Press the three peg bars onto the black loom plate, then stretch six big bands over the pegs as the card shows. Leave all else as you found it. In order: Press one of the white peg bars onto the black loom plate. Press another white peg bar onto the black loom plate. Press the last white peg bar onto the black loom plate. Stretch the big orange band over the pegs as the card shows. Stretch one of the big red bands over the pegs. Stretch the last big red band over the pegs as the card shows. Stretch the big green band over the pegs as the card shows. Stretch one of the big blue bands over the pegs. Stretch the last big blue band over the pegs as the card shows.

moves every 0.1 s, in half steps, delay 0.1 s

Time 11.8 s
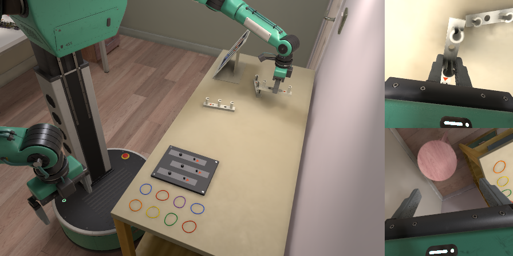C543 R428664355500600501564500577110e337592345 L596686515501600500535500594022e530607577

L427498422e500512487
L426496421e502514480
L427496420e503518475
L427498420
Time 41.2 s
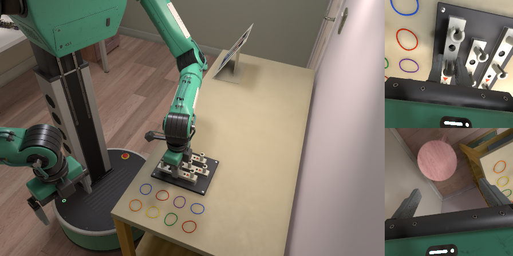C543 R428665355500600501564500577110e337592345 L495698410500600499538500593022e505645503

L500522503e500500497
L500522503
L501524502
L500530503
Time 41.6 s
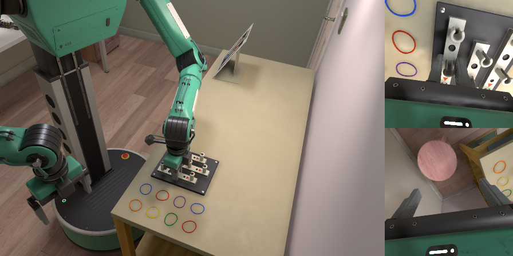C543 R427664355500600501564500577110e337592345 L495701410500600500538500593022e505645503

L500534503
L500536503
hold
hold
L500514503
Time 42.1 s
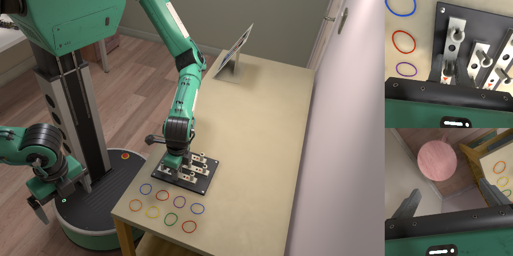C543 R427665355500600501564500577110e337593345 L495701410500600500538500593022e505645502

L500496503
L500492503
hold
hold
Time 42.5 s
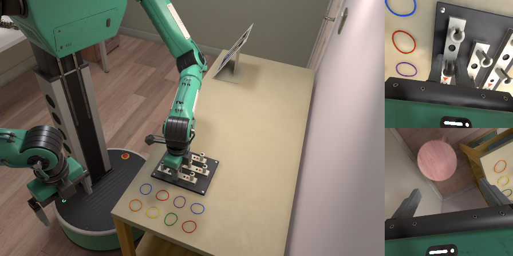C543 R428665354500600501564500577110e337593345 L495701410500600500538500593022e505646503

hold
L501494502497500500512
L501496502
hold
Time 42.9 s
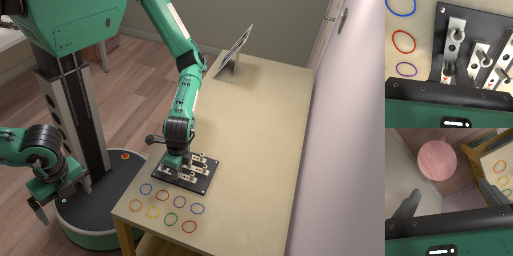C543 R428664355500600501564500577110e336592345 L496701410501600499538500593034e505646503

hold
L500502503500500500500
hold
hold
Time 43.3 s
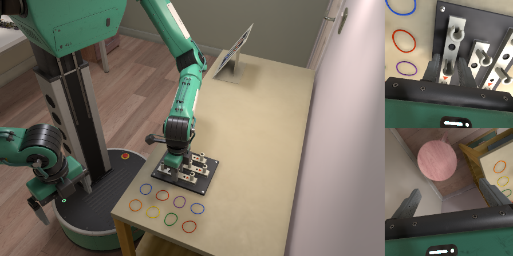C543 R428665355500600501564500577110e337592345 L496701410501600499537500593034e505646503

hold
R511506511500498500460 L500482503
R526514520500498500460 L500464503
R544528534500496500460 L500448503
R561538546500494500460 L498438507
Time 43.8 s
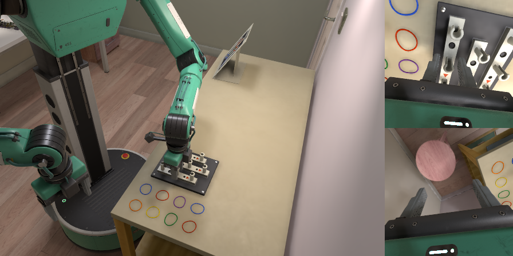C543 R431667357500600501563499577069e342597344 L495696410501600499538500593034e506645503

R575546554499492498460 L488436527e519490511
R576546555497492500462 L476444551
R574546556497492500500 L465464575
R573544555499492498500 L457480592501500502540
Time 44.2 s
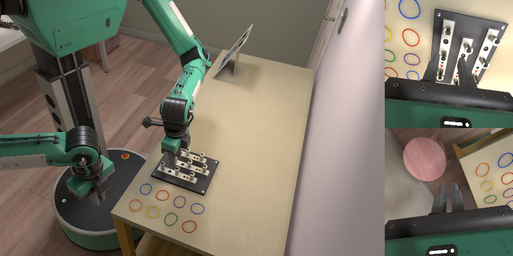C543 R445676366499600501559500581000e356606345 L493685415501600499538501593034e509644507

R566540550500494500500e578538515 L455488598501500502540
R557536544500494500500 L455490598501500502540
R547528534499494498500 L455490601501500502540
R536520527 L453490600501500502536e496506576
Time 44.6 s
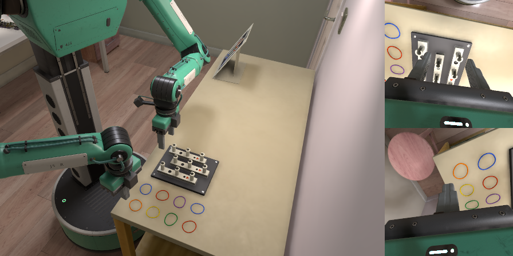C543 R459685377499600500555500583000e372615348 L484681435500600499538501593074e509647523

R523512520499498498500 L454490597e514490570
R514508512 L455490596e523480566
R506504505 L460492589e512484561
L463492579e499492557
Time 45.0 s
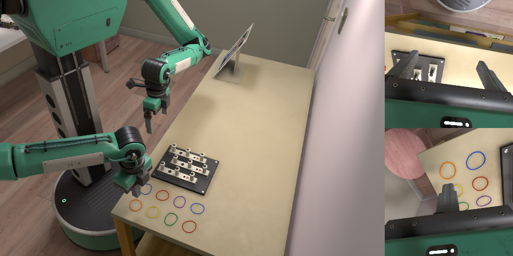C543 R465689381500600500553500585000e379619351 L475679456500600499538501593110e511646539

L469494565
L475494550
L483496533
L490498520
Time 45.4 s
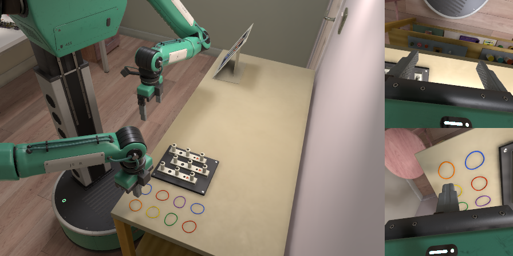C543 R466689381500600500553500585000e379619351 L468678470500600499538501593110e510645550

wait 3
L498498501
hold
R497496502 L496500501
hold
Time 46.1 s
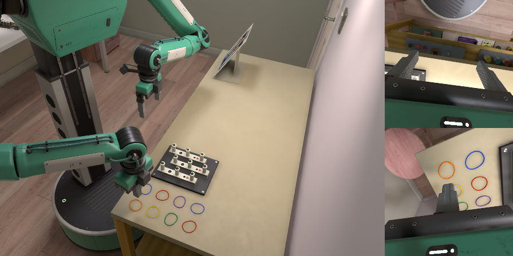C543 R466689381500600500553500585000e379619351 L467677473500600500538500593110e510645552

hold
hold
R495510504
R492524503
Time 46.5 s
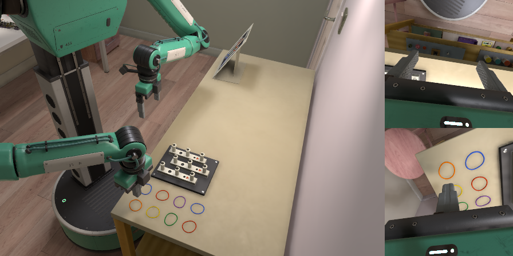C543 R466689381500600500553500585000e379619351 L467678473500600500538500593110e509645552

R486542505501498502500
R484556505
R490556503
R494548502
